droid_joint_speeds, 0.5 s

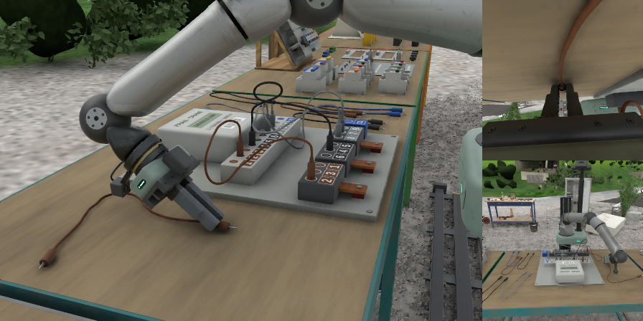R joints -24 72 2 54 18 102 22, 492 288 818, -78 0 -63, 0 -100 0, 11. Torso joints 503. Base. Camera 205 916 1170, 33 -88 -35, -94 -35 -1

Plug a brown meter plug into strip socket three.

[-0.22, -0.41, -0.23, 0.29, -0.15, -0.15, 0.46, 1.00, 0.000, 0.000, 0.000, 0.000]
